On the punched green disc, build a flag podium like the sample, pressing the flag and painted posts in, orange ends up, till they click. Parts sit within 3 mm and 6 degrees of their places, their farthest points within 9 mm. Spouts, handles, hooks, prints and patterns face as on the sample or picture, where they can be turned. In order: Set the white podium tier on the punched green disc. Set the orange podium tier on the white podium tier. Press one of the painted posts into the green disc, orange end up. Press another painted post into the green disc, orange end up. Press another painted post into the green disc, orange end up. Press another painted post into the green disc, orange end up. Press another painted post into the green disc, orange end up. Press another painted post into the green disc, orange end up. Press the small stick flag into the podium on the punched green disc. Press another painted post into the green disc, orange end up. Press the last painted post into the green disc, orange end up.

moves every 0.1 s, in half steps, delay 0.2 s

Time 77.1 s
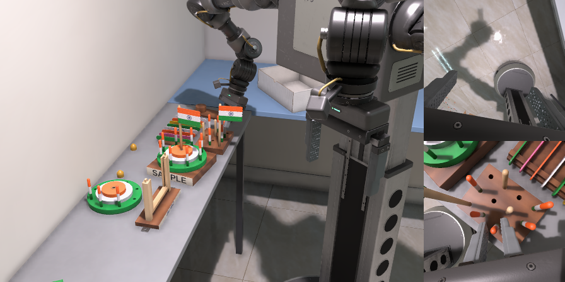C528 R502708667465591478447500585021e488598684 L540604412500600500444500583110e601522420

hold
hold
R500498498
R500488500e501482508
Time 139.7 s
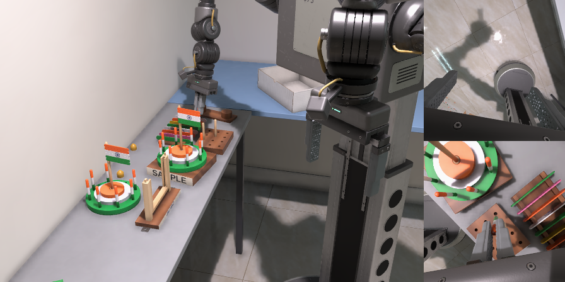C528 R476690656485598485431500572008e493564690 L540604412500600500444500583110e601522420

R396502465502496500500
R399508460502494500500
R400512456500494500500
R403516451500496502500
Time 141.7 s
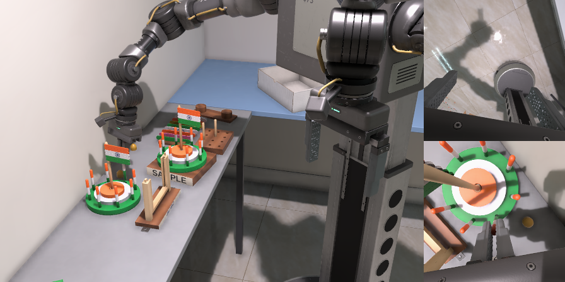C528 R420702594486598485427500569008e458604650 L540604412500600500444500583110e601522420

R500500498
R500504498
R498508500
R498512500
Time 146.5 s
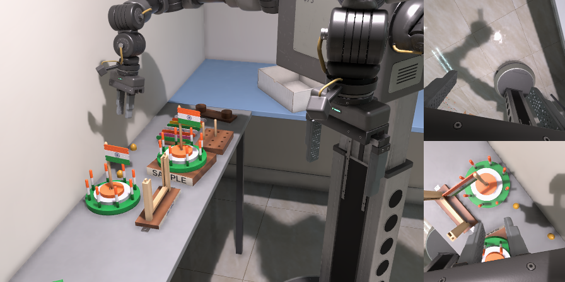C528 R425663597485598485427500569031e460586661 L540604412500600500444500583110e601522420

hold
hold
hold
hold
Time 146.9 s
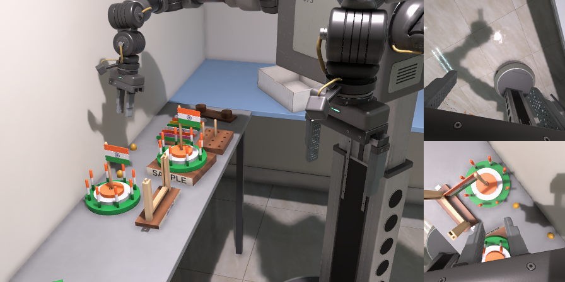C528 R425662598485598485427500569031e460586661 L540604412500600500444500583110e601522420

hold
hold
hold
hold
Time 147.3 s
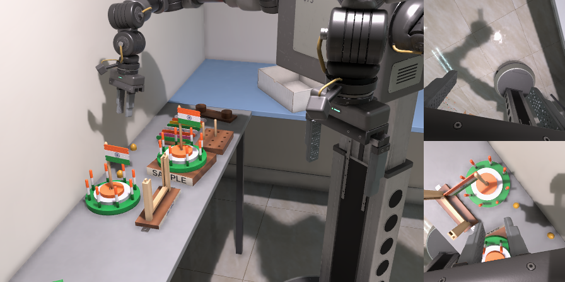C528 R425662597485598485427500569031e460586661 L540604412500600500444500583110e601522420

hold
hold
hold
hold
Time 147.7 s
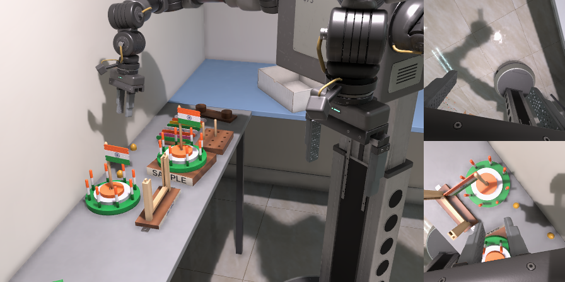C528 R425662598485598485427500569031e460586661 L540604412500600500444500583110e601522420

done
